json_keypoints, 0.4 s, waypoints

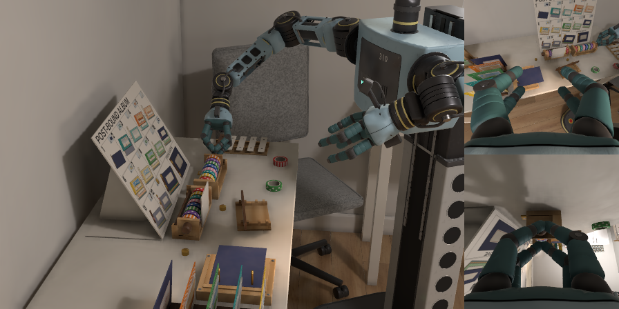R 474 -270 56, 31 68 -66, -90 43 1, 0, tips 20 -1 128, 19 8 131, -19 5 129, -19 -5 129. L 400 328 318, 65 -54 -53, -64 -77 0, 56, tips 19 36 131, 19 -36 131, -19 -36 131, -19 36 131. Base. Camera 942 1350 814, -28 -87 -42, -95 31 0
{"right": {"points": [436.3, -351.9, 135.7, 482.8, -274.6, 56.0, 464.7, -266.1, 56.2], "thumb": [20.2, -0.8, 128.5], "index": [18.6, 8.3, 131.5], "middle": [-18.6, 5.1, 129.0], "ring": [-18.6, -5.0, 129.0]}, "left": {"points": [321.9, 393.1, 381.7, 375.6, 298.8, 317.9, 424.5, 357.5, 318.0], "thumb": [18.6, 36.4, 131.0], "index": [18.6, -36.1, 130.9], "middle": [-18.6, -36.2, 131.0], "ring": [-18.6, 36.3, 131.0]}, "base": [0.0, 0.0, 0.000]}

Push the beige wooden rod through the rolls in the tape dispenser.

{"right": {"points": [436.0, -352.2, 135.5, 497.7, -281.5, 56.2, 450.0, -259.1, 56.6], "thumb": [18.8, -26.6, 130.9], "index": [18.6, 23.9, 130.7], "middle": [-18.6, 23.7, 130.8], "ring": [-18.6, -23.7, 130.9]}, "left": {"points": [322.2, 393.6, 381.5, 375.8, 299.2, 317.5, 425.0, 358.1, 317.8], "thumb": [18.6, 36.6, 131.0], "index": [18.6, -36.6, 130.2], "middle": [-18.6, -36.3, 131.0], "ring": [-18.6, 36.7, 131.0]}, "base": [0.0, -0.1, 0.000]}
